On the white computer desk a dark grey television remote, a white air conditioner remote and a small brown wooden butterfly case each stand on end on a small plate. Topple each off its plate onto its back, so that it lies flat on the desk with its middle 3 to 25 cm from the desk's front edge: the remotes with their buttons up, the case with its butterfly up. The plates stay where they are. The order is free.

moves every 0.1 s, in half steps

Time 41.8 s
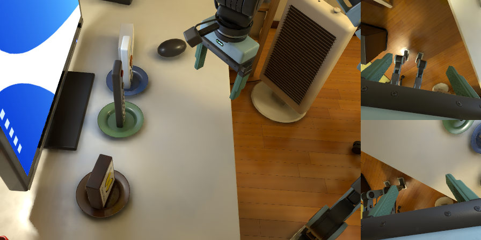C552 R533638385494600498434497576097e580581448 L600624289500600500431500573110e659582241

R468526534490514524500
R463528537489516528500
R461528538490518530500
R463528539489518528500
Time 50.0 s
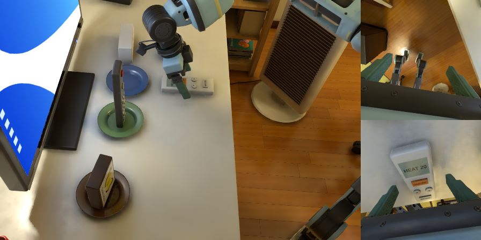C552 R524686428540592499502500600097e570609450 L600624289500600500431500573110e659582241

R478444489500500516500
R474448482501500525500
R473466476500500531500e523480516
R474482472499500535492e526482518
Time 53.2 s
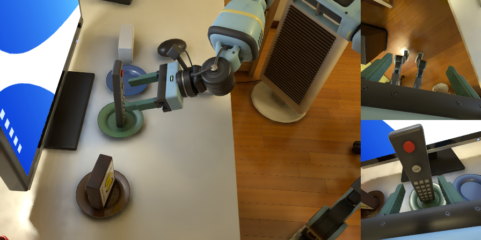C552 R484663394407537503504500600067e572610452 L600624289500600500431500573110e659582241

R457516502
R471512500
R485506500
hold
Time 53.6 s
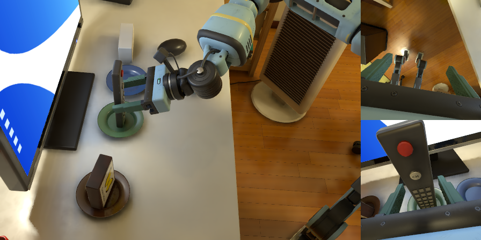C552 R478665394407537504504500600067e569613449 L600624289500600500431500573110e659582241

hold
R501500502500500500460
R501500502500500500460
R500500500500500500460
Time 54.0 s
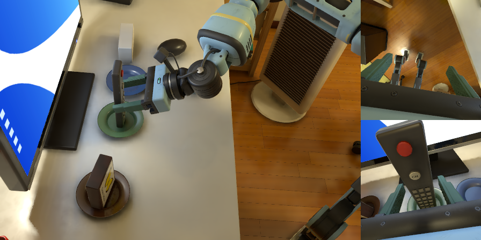C552 R478665394407537504504500600067e569613449 L600624289500600500431500573110e659582241

hold
hold
R500500500500500500460
R500500500500500500460
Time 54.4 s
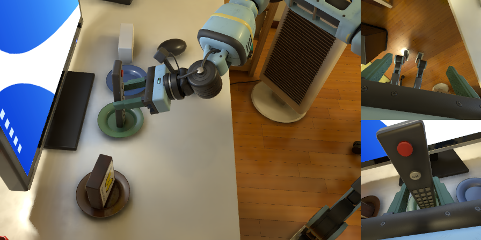C552 R478665394407537504504500600047e569613449 L600624289500600500431500573110e659582241

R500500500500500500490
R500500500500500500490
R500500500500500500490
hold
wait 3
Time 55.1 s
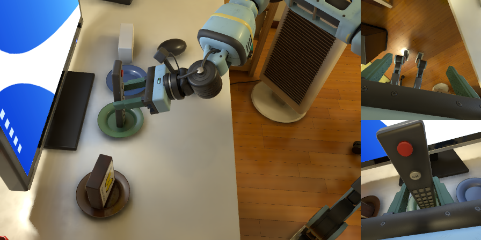C552 R478665394407537504504500600047e569613449 L600624289500600500431500573110e659582241

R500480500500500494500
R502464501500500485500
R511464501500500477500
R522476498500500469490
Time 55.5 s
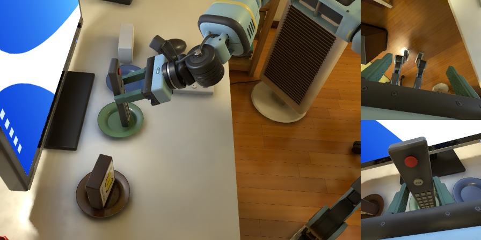C552 R480659394413550504504500600049e571610451 L600624289500600500431500573110e659582241

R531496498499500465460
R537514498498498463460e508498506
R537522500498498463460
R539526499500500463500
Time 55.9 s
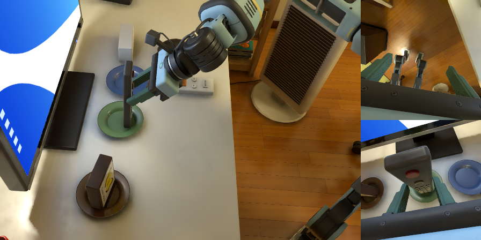C552 R488662394430572502503500600049e573609452 L600624289500600500431500573110e659583241

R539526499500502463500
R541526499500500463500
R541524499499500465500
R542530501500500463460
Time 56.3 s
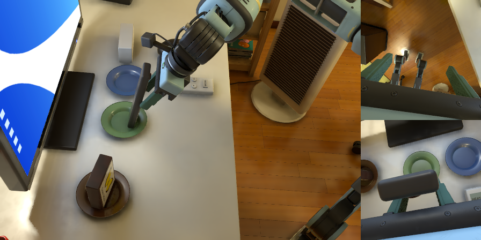C552 R496665393450586501503500600047e572609452 L600624289500600500431500573110e659582241

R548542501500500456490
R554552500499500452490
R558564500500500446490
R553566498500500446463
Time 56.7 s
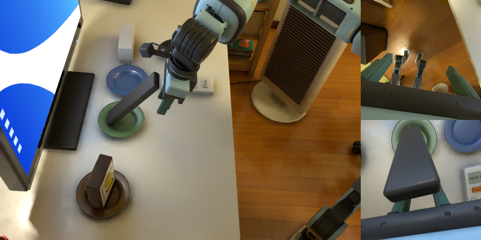C552 R507673393477597501503500600037e570610450 L600624289500600500431500573110e659583241

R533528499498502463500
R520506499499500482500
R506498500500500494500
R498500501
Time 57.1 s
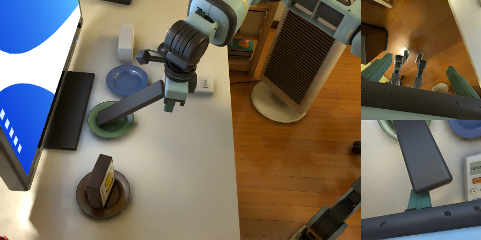C552 R510674393489599501503500600000e568612449 L600624289500600500431500573110e659583241

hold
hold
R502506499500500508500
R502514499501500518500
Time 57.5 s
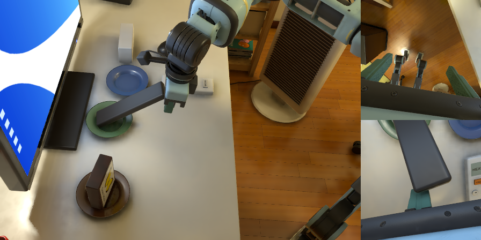C552 R510676393485599501503500600000e569612449 L600624289500600500431500573110e659583241

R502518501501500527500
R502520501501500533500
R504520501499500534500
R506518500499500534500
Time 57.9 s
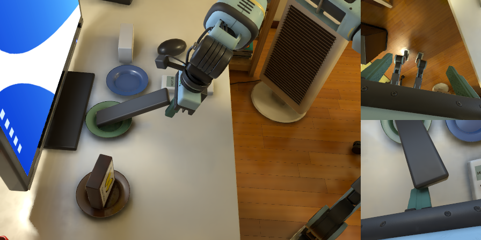C552 R511680393461592502503500600000e573608452 L600624289500600500431500573110e659583241

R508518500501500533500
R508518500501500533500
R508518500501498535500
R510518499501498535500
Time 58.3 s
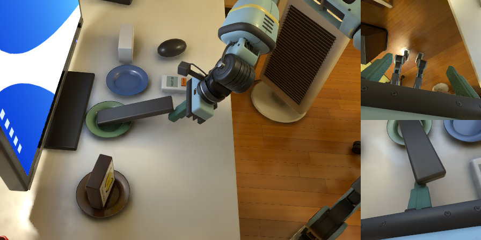C552 R513684393438579502503499600000e575606454 L600624289500600500431500573110e659583241

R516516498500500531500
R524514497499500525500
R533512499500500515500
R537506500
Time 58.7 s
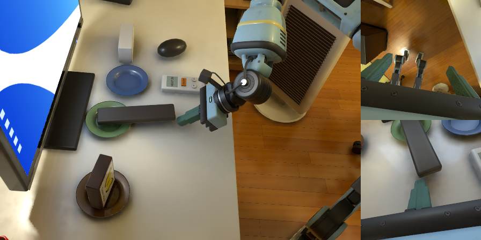C552 R519687393427568502503500600000e575607453 L600624289500600500431500573110e659583241

R537496500
R531482500500500500540
R510460499500500500540
R491442498500500500540
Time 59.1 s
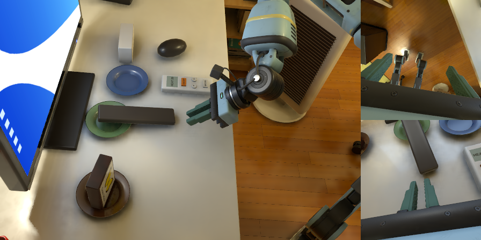C552 R523681393427568502503500600022e577604455 L600624289500600500431500573110e659583241

R482446501500500500540
R480462501500500500540e518494512
R485480500500500500540e508502506
R496494499500500500532
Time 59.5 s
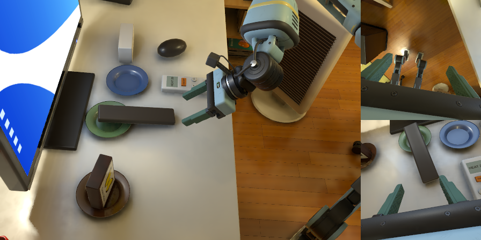C552 R520673393427568502503500600080e581602457 L600624289500600500431500573110e659583241

hold
hold
R475512509500492506492
R450524516499486511500
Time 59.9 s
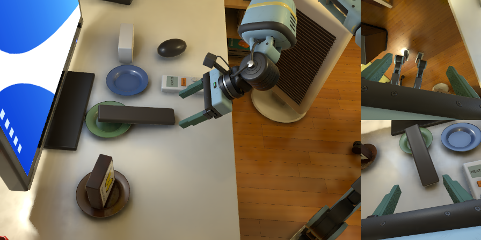C552 R516675394425566500499500600082e581601457 L600624289500600500431500573110e659583241

R436534522499482513500
R427540520499482513490
R433540512498486509500
R447536502499494504500
